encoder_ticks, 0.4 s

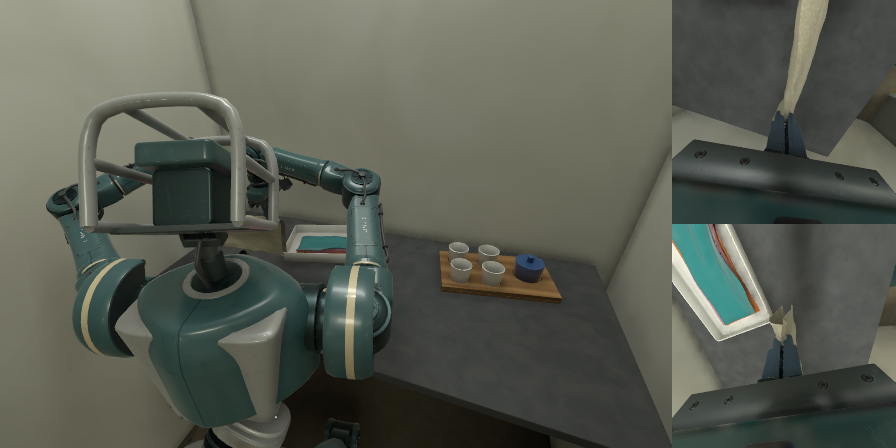R joints 110 -1 -84 72 -78 101 -7, 453 70 195, 10 -2 -99, -98 15 -10, 2. L joints 121 50 -101 93 107 -97 -57, 483 264 196, 10 -1 -100, -98 16 -10, 2. Torso joints 252. Base. Camera -341 -263 635, 86 15 -49, 14 -99 -6
3303,2039,1092,2864,1159,3195,1966,2,3428,2613,893,3103,3268,944,1402,2,252,0,0,2048

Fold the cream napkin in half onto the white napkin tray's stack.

3296,2130,1077,2886,1114,3180,1863,2,3402,2506,906,3046,3239,994,1473,2,251,0,0,2048
